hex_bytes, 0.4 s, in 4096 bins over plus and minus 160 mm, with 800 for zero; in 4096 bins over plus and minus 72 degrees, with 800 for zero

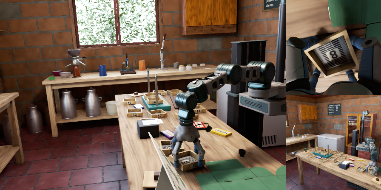R 167 539 1054, 0 100 0, -73 0 -69, 117, tips 0 -67 157, 68 0 158, 0 68 158, -67 0 157. Base. Camera 567, -1 22 97, 100 5 0

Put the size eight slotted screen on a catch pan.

7FF8007C88008008005FA8008378007998007F38007987F485F8007F3800800800
